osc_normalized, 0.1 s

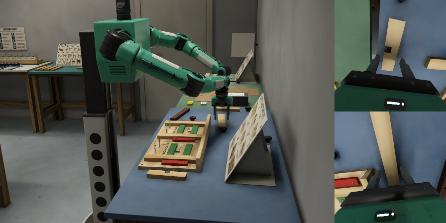R 543 168 47, 1 1 -100, 100 5 1, 58. L 545 465 48, 0 -1 -100, -4 -100 1, 58. Base. Camera 616 -1826 681, -18 94 -29, 98 18 -3

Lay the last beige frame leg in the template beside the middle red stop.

[0.002, -0.015, -0.038, 0.000, 0.000, 0.000, -0.06, -0.006, 0.004, -0.033, 0.000, 0.000, 0.000, -0.06, 0.000, 0.000, 0.000]
